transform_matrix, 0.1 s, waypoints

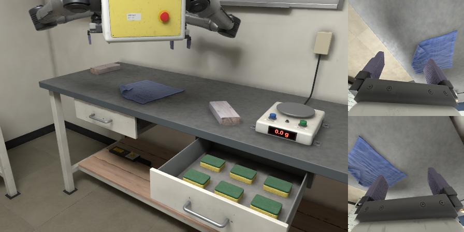R 528 -327 395, 0 0 -100, 0 -100 0, 94. L 566 148 436, 0 0 -100, 0 -100 0, 94. Base. Camera -1157 212 700, 88 -26 -40, -28 -96 1
right matrix: 1.000 0.000 0.000 0.528 0.000 -1.000 -0.001 -0.327 0.000 0.001 -1.000 0.395; gripper: 0.094
left matrix: 1.000 0.001 0.000 0.566 0.001 -1.000 0.000 0.148 0.000 0.000 -1.000 0.436; gripper: 0.094
base: 0.000 0.000 0.000

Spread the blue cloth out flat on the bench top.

right matrix: 1.000 0.000 0.000 0.528 0.000 -1.000 -0.001 -0.327 0.000 0.001 -1.000 0.374
left matrix: 1.000 0.001 0.000 0.566 0.001 -1.000 0.000 0.148 0.000 0.000 -1.000 0.415
